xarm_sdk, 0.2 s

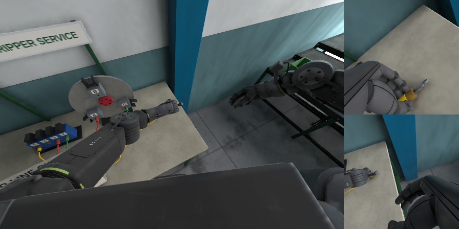R 366 -283 345, -27 71 -65, 83 -17 -53, 27, tips 13 19 104, 20 59 106, 5 59 105, -8 34 55, -18 33 50. L 580 -8 13, 0 0 -100, -83 -56 0, 9, tips 13 -28 104, 20 -50 105, 4 -50 105, -8 -34 51, -18 -33 46. Base. Camera 122 -11 702, 53 -6 -85, -12 -99 0
right.set_servo_cartesian([366.5, -283.4, 345.2, -140.6, -33.2, 54.3])
right.set_gripper_position(287)
right.move_thumb(12.8, 19.3, 104.1)
right.move_index(19.9, 59.3, 105.5)
right.move_middle(5.1, 59.1, 105.0)
right.move_ring(-8.2, 33.7, 55.3)
right.move_little(-17.6, 33.3, 50.0)
left.set_servo_cartesian([579.5, -8.4, 13.3, 180.0, 0.1, -55.7])
left.set_gripper_position(99)
left.move_thumb(13.0, -28.2, 104.3)
left.move_index(20.3, -50.3, 105.1)
left.move_middle(4.4, -50.0, 105.1)
left.move_ring(-7.9, -34.1, 50.7)
left.move_little(-17.5, -33.2, 46.0)
base.move(0.0, 0.0, 0.0)

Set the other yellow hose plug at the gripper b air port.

right.set_servo_cartesian([366.5, -283.5, 345.2, -140.6, -33.2, 54.3])
right.move_thumb(12.8, 19.4, 104.2)
right.move_index(19.4, 59.8, 104.9)
right.move_middle(5.1, 58.9, 105.0)
right.move_ring(-8.3, 33.7, 54.5)
right.move_little(-17.6, 32.7, 50.4)
left.set_servo_cartesian([579.8, -8.5, 13.8, 180.0, 0.1, -55.7])
left.set_gripper_position(0)
left.move_thumb(15.5, -48.6, 96.3)
left.move_index(18.6, -40.4, 101.0)
left.move_middle(4.2, -39.8, 100.3)
left.move_ring(-8.0, -34.1, 49.6)
left.move_little(-17.4, -33.2, 44.9)
base.move(0.1, 0.0, 0.0)
